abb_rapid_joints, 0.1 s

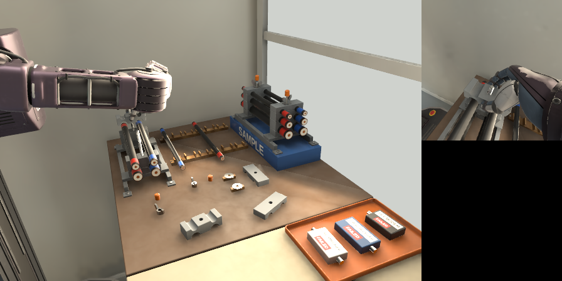R joints 77 3 -92 84 110 -54 -11, 347 200 138, -44 -1 -90, -1 100 -1, 31, tips 13 16 105, 20 60 105, 5 60 105, -8 36 47, -19 35 43. Torso joints 701. Base. Camera 284 -857 529, 28 85 -44, 94 -34 -7
MoveAbsJ [76.6,2.5,-92.2,83.6,109.6,-54.2,-11.3], vmax, fine, tool0;
g_MoveTo 30.9;
Set_thumb [12.8,16.3,104.6];
Set_index [20.2,59.8,105.5];
Set_middle [5.0,59.7,105.4];
Set_ring [-8.1,35.7,46.6];
Set_little [-18.5,35.4,42.5];
Set_torso [701.1];
Set_base [0.0,0.0,0.0];

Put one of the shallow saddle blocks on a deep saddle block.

MoveAbsJ [73.8,2.1,-93.3,81.6,108.4,-53.1,-13.7], vmax, fine, tool0;
g_MoveTo 16.3;
Set_thumb [13.8,35.3,99.6];
Set_index [19.1,50.4,103.0];
Set_middle [5.1,49.4,101.6];
Set_ring [-8.2,35.9,46.4];
Set_little [-18.2,35.5,42.5];
Set_base [0.2,0.0,0.0];
